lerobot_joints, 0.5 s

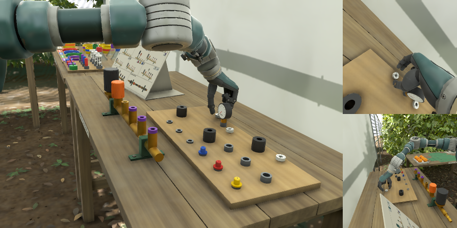R joints 96 26 -113 74 -111 49 -121, 710 -79 47, -1 -1 -100, 100 4 -1, 39, tips 15 20 124, 23 74 125, 6 74 125, -10 40 66, -21 39 60. Torso joints 660. Base. Camera 95 -815 369, 48 81 -34, 87 -49 4
{"j1.pos": 96.3, "j2.pos": 26.0, "j3.pos": -112.8, "j4.pos": 73.8, "j5.pos": -111.4, "j6.pos": 49.0, "j7.pos": -121.1, "grip.pos": 40, "thumb_x.pos": 15.0, "thumb_y.pos": 20.1, "thumb_z.pos": 124.2, "index_x.pos": 23.4, "index_y.pos": 73.6, "index_z.pos": 125.3, "middle_x.pos": 6.3, "middle_y.pos": 73.9, "middle_z.pos": 125.0, "ring_x.pos": -10.0, "ring_y.pos": 40.1, "ring_z.pos": 66.2, "little_x.pos": -21.5, "little_y.pos": 39.1, "little_z.pos": 59.9, "t1.pos": 660.2, "forward.pos": 0.0, "left.pos": 0.0, "turn_left.pos": 0.0}

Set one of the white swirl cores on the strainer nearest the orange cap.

{"j1.pos": 95.0, "j2.pos": 25.8, "j3.pos": -113.1, "j4.pos": 73.3, "j5.pos": -112.7, "j6.pos": 48.0, "j7.pos": -120.2, "grip.pos": 23, "thumb_x.pos": 15.1, "thumb_y.pos": 27.5, "thumb_z.pos": 124.2, "index_x.pos": 23.4, "index_y.pos": 63.1, "index_z.pos": 125.4, "middle_x.pos": 6.3, "middle_y.pos": 65.5, "middle_z.pos": 125.0, "ring_x.pos": -10.0, "ring_y.pos": 40.1, "ring_z.pos": 66.8, "little_x.pos": -21.2, "little_y.pos": 38.8, "little_z.pos": 60.2, "t1.pos": 660.2, "forward.pos": 0.1, "left.pos": 0.0, "turn_left.pos": 0.0}
